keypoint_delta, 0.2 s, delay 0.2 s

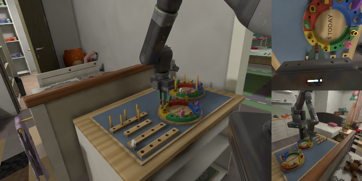R 96 366 705, 0 100 0, 63 0 -78, 9. Base. Camera 439, -3 39 92, 100 9 0

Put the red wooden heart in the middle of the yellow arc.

R499507501506500493495500507
